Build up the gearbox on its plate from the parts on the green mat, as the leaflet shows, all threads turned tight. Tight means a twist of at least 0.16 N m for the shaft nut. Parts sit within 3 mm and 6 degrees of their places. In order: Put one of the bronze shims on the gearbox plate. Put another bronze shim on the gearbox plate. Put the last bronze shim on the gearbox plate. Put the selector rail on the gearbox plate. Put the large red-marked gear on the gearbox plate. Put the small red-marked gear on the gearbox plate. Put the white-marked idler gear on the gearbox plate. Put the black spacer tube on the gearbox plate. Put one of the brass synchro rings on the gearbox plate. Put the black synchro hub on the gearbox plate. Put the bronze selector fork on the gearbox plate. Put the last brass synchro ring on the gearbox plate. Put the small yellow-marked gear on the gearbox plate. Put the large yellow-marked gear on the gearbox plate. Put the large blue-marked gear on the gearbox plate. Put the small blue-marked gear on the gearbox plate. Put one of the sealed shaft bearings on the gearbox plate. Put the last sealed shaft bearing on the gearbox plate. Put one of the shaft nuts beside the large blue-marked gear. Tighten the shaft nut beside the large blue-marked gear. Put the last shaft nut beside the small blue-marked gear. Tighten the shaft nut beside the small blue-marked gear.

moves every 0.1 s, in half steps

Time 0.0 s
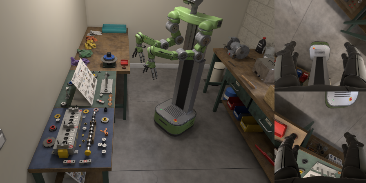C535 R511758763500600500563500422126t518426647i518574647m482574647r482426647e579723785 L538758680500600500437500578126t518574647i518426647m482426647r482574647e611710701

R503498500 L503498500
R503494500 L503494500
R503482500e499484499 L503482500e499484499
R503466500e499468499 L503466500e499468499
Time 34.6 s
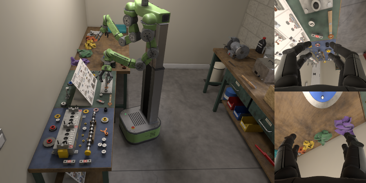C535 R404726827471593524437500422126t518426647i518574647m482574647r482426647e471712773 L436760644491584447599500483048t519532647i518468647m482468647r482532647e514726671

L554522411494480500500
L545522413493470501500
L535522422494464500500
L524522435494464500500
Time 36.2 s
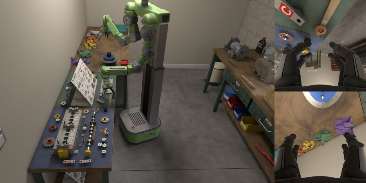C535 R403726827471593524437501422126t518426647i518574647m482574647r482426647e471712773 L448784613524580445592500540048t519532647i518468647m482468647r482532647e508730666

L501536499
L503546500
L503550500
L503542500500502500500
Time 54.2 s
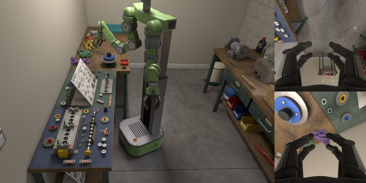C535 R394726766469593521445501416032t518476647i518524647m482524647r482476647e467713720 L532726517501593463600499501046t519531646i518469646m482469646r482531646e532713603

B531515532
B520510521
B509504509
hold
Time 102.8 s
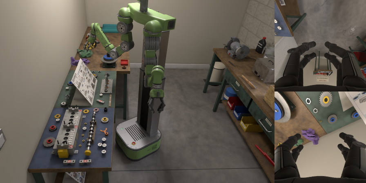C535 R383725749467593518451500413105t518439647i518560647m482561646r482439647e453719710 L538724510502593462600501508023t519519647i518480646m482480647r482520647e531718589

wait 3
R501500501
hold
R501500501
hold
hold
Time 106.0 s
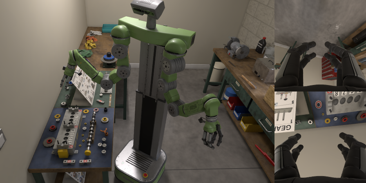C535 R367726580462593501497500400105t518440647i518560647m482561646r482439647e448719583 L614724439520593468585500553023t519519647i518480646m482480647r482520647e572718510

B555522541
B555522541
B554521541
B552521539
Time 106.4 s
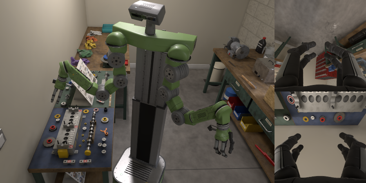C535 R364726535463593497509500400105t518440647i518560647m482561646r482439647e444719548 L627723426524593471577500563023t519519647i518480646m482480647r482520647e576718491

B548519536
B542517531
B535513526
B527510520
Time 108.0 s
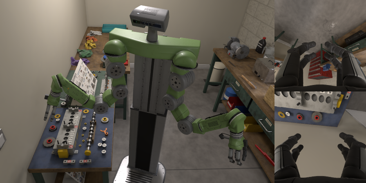C535 R366726497463593493520500402105t518440647i518560647m482561646r482439647e445719513 L639724416527593473570500571023t519519647i518480646m482480647r482520647e582718472

R487540506502504493500e499508501
R477564507502506490500
R471580507502506487500
R469588507501506489500
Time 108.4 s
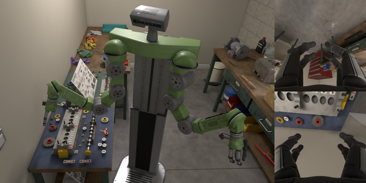C535 R361741498471596495516500401105t518440647i518560647m482561646r482439647e443722513 L639724416526593473570500571023t519519647i518480646m482480647r482520647e582718473

R467590508502508490500
R470592508502508490500
R471592507502506490500
R473594506501506489500
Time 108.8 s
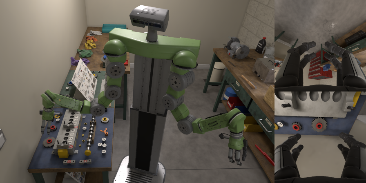C535 R355761499480598498511500401105t518440647i518560647m482561646r482439647e440725513 L639724416526593473570500571023t519519647i518480646m482480647r482520647e582718473

R473594506501506486500
R476592506501506486500
R481586506501506486500
R488572505501504489500
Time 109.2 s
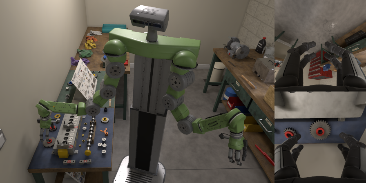C535 R350781500491600499506500400105t518440647i518560647m482561646r482439647e433723513 L639724416527593473570500571023t519519647i518480646m482480647r482520647e582718473

R493552504500502494500
R497526503500502497500
R501506501
hold
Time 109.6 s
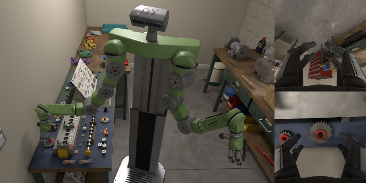C535 R350787500494600500505500400105t518440647i518560647m482561646r482439647e429722512 L639724416527593473570500571023t519519647i518480646m482480647r482520647e582718473

hold
hold
hold
R501518501
R503536500
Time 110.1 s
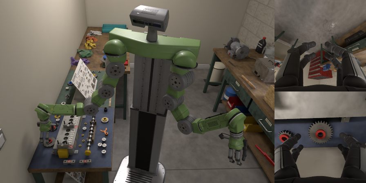C535 R350788500493600500505500400105t518440647i518560647m482561646r482439647e430722512 L639724416527593473570500571023t519519647i518480646m482480647r482520647e582718473

R503548500499498501500
R503550500500498503500
R503542500
R503528500
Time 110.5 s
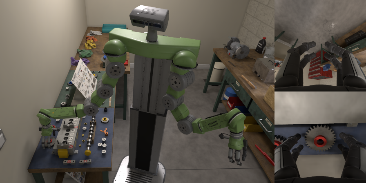C535 R350798500493600500506500400105t518440647i518560647m482561646r482439647e429723512 L639724416527593473570500571023t519519647i518480646m482480647r482520647e582718473

R501512501
hold
hold
Rt500502500i500497500m500497500r500503500
Rt500508500i500492500m500491500r500508500
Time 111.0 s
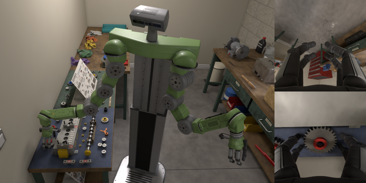C535 R350800500493600500506500400104t518440647i518560647m482560646r482440647e429723512 L639724416527593473570500571023t519519647i518480646m482480647r482520647e582718473

Rt500511500i500488500m500488500r500512500
Rt500510500i500488500m500488500r500512500
Rt500506500i500488500m500488500r500512500
Rt500494500i500499500m500498500r500501500
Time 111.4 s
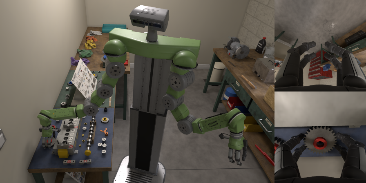C535 R350800500493600499506500400085t518449647i518550646m482550646r482450646e429723512 L639724416527593473570500571023t519519647i518480646m482480647r482520647e582718473

Rt500504501i500485500m500484500r500516500
Rt500516500i500470497m500469497r500531497
Rt500526498i500459492m500459492r500542492
R500492503i500461493m500460492
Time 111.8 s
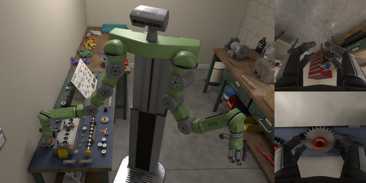C535 R350800500493600499506500400081t519449647i518546647m482548647r482451647e429723512 L639724416527593474570500571023t519519647i518480646m482480647r482520647e582718473

R500482503i500463493
R498464491500498500500
R497450476500496500500
R495444450500494500500
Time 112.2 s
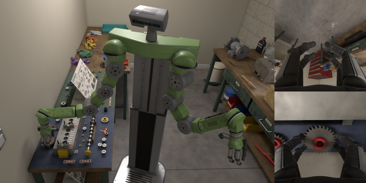C535 R349793496493600499508500400080t519449647i518546647m482548647r482451647e429722511 L639723416527593473570500571023t519519647i518480646m482480647r482520647e582718473

R497454425500490500500
R498468405500490503500
R501482397500490503500
R502492395500488500500
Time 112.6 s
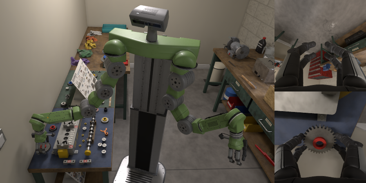C535 R348789475492600500516501401080t519449647i518546647m482548647r482451647e426719504 L639724416527593474570500571023t519519647i518480646m482480647r482520647e582718473

R502500401499488499500
R502514425499490499500
R502520455499492501500
R502512482
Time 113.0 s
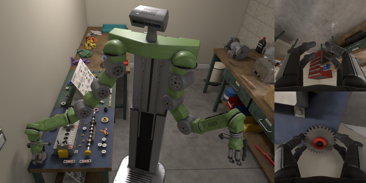C535 R348793461493600499522501403080t519449647i518546647m482548647r482451647e421714495 L639723416527593474570500571023t519519647i518480646m482480647r482520647e582718473

R503500497
R503492503499500499500
hold
R500494503
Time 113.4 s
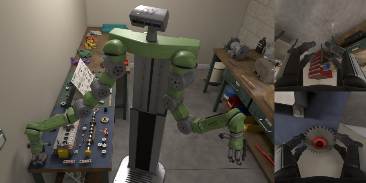C535 R348793461494600499522500403080t519449647i518546647m482548647r482451647e420713495 L639723416527593473570500571023t519519647i518480646m482480647r482520647e582718473

hold
hold
hold
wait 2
R503490500
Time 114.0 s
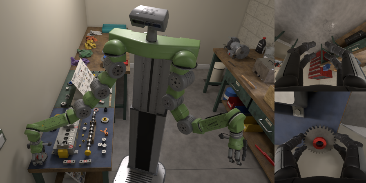C535 R348793461494600499522500403080t519449647i518546647m482548647r482451647e420713495 L639723416527593473570500571023t519519647i518480646m482480647r482520647e582718473

hold
hold
hold
R503506503
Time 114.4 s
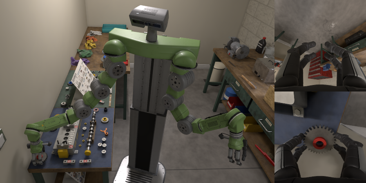C535 R348793461494600499522500403080t519449647i518546647m482548647r482451647e420713495 L639724416527593473570500571023t519519647i518480646m482480647r482520647e582718473

R503518503
R503522503
R501514499
R503510500
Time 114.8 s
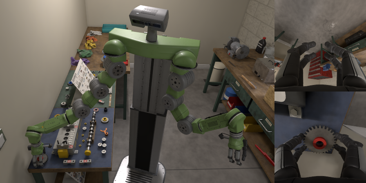C535 R348798461494600499522500403080t519449647i518546647m482548647r482451647e418712494 L639723416527593473570500571023t519519647i518480646m482480647r482520647e582718473

R503508500
hold
R503496503
hold
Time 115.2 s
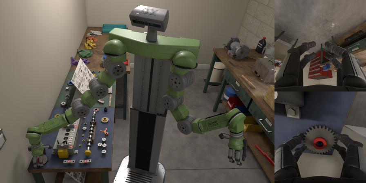C535 R348800461494600499522500403080t519449647i518546647m482548647r482451647e418711493 L639724416527593473570500571023t519519647i518480646m482480647r482520647e582718473

hold
R503500503t500512500i500481499m500479499r500521499
Rt500501500i500500501m500500501r500500501
Rt500499500i500501500m500501500r500499500
Rt500498500i500501500m500501500r500499500
Rt500498500i500501500m500501500r500499500
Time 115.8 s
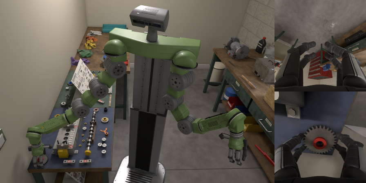C535 R348800461494600498522500403086t519447647i518549647m482550647r482448647e417711493 L639724416527593473570500571023t519519647i518480646m482480647r482520647e582718473

Rt500498500i500501500m500502500r500498500
Rt500496500i500507500m500505500r500495500
Rt499498500i500509500
Ri500509500r500497500
Rt500501499i500507499r500501500
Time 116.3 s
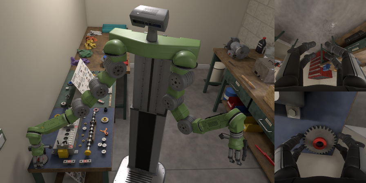C535 R348800461494600498522500403096t518444647i518555647m482555647r482444647e417711493 L639724416527593473570500571023t519519647i518480646m482480647r482520647e582718473

R500492500i500504499r500501500
R500478500i500499500
R501468501i500497500
R503464503
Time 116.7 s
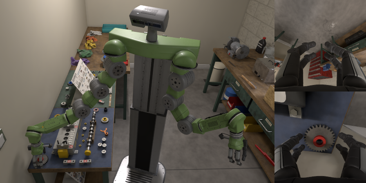C535 R348797461494600499522500403097t519445646i518557647m482555647r482445647e419712494 L639724416527593474570500571023t519519647i518480646m482480647r482520647e582718473

R501470501i500498500
R501484501
Ri500499500
hold
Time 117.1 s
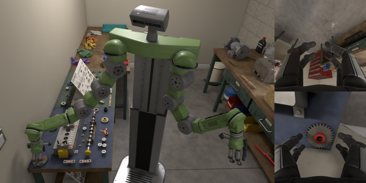C535 R349793461494600499522500403095t519445646i518556646m482555647r482445647e420713495 L639724416527593473570500571023t519519647i518480646m482480647r482520647e582718473

R500498500
hold
hold
R501500501
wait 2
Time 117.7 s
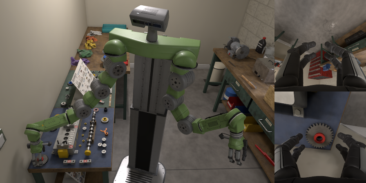C535 R348793461494600499522500403095t519445646i518555646m482555647r482445647e420713494 L639724416527593473570500571023t519519647i518480646m482480647r482520647e582718473

hold
R505478509498500507500t500494500i500506500m500506500r500494500
R513454518496500517500t500492500i500507500m500508500r500493500
R522432524495504524500
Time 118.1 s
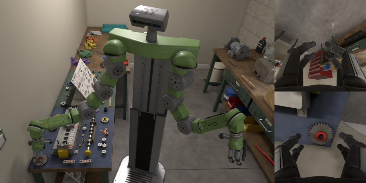C535 R350787463486599497522500402106t519439646i518561647m482561647r482439647e426718497 L639724416527593474570500571023t519519647i518480646m482480647r482520647e582718473

R526414525493506528500
R522410512494512529500
R515422492496516528500i500501500
R500456467496522525500
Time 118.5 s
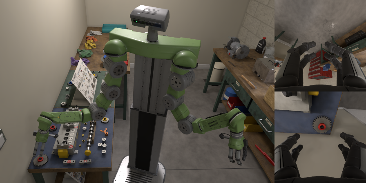C535 R353769463465593496512500401110t519437646i518562647m482563647r482438647e440725503 L639724416527593473570500571023t519519647i518480646m482480647r482520647e582718473

R488496457499526523500
R481538474499526523500
R482566498499522523500
R488568514499514517500
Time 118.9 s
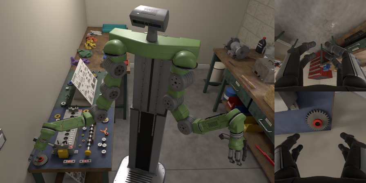C535 R348779459450587503495501400110t519437646i518563647m482563647r482438647e443726501 L639724416527593474570500571023t519519647i518480646m482480647r482520647e582718473

R494552514499506511500
R498530510
hold
R501498501499500501500
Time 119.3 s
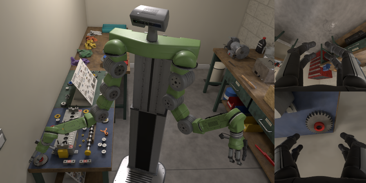C535 R348784461448585504493500400110t519437646i518563647m482563647r482438647e444727501 L639724416527593473570500571023t519519647i518480646m482480647r482520647e582718473

hold
hold
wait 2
R500500503
R500500506
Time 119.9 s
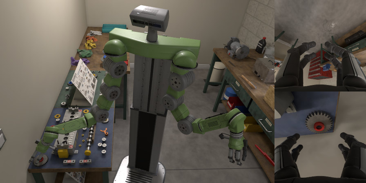C535 R348784461447585504493500400110t519437646i518563647m482563647r482438647e445727502 L639724416527593473570500571023t519519647i518480646m482480647r482520647e582718473

hold
hold
R500500500
hold
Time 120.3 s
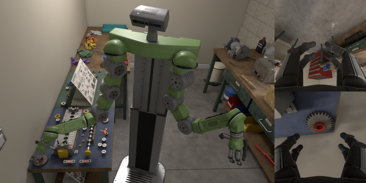C535 R348784461447585504493500400110t519437646i518563647m482563647r482438647e445727502 L639724416527593473570500571023t519519647i518480646m482480647r482520647e582718473

R501510501
R500526503
R500542503500498500500
R500552503
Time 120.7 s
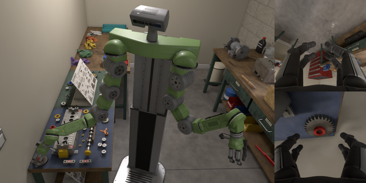C535 R348791461447585503494500400110t519437646i518563647m482563647r482438647e444727501 L639724416527593473570500571023t519519647i518480646m482480647r482520647e582718473

R503550503
R501536501
R501522501
R501508501
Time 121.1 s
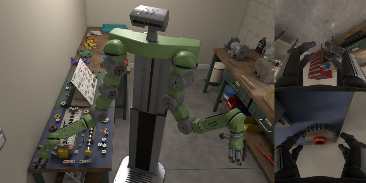C535 R348798461447585503494500400110t519436646i518563647m482563647r482438647e443727501 L639724416527593473570500571023t519519647i518480646m482480647r482520647e582718473

hold
hold
Rt499501501
Rt500507500i500494500m500495499r500505499
Rt500512500i500489500m500490500r500510500
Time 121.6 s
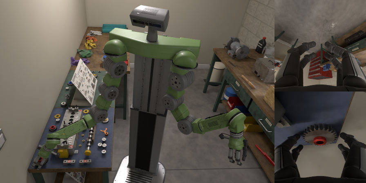C535 R348798461447585503494500400105t518439647i518560647m482560647r482441647e443727501 L639724416527593473570500571023t519519647i518480646m482480647r482520647e582718473

Rt500512500i500488500m500489500r500511500
Rt500509500i500488500m500488500r500512500
Rt500506500i500488500m500488500r500512500
Rt500494500i500499500m500488500r500512500
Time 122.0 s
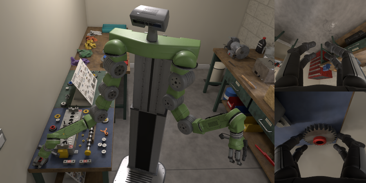C535 R348798461447585503494500400089t518447646i518552646m482546647r482455647e443727501 L639724416527593473570500571023t519519647i518480646m482480647r482520647e582718473

Rt500493500m500488500r500512500
Rm500488500r500512500
Rm500488500r500512500
Rm500488500r500512500
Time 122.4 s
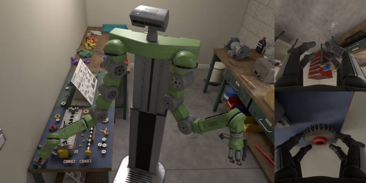C535 R348798461447585503494500400096t518440646i518552646m482532647r482469647e443727501 L639724416527593473570500571023t519519647i518480646m482480647r482520647e582718473

Rm500488500r500512500
Rm500488500r500511500
Rt500526499i500474498m500481493r500519493
Rt500544495i500450489m500464480r500536480
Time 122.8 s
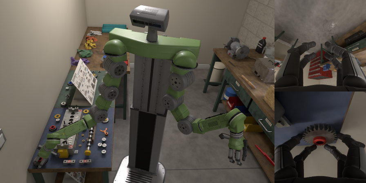C535 R348798461447585503494500400086t518449647i518551646m482514644r482486644e443727501 L639724416527593474570500571023t519519647i518480646m482480647r482520647e582718473

Rt500553487i500434476m500456467r500545467
Ri500433474m500470478r500531477
Rt500548485i500430470m500468478r500532478
Ri500431472m500468479
R500494503
